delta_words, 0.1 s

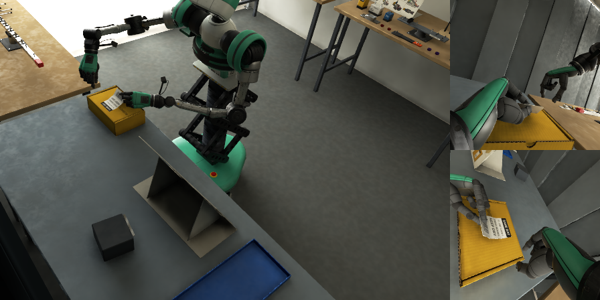R -477 1119 1507, 1 100 0, -3 0 -100, 14, tips 15 26 125, 15 67 126, 7 43 75, -10 40 66, -21 39 60. L -345 1139 1468, -89 28 36, 46 52 72, 0, tips 16 -39 123, 17 -49 125, 6 -45 63, -10 -43 56, -22 -42 51. Base. Camera 2059, 9 70 71, 99 -12 0

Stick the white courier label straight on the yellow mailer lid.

R right 5 down 1 near 5 close 1t500500500i499500500m500500500r500500500l500500500 L right 0t506487496i502512495m500500501r500500500l501500500 B500500500
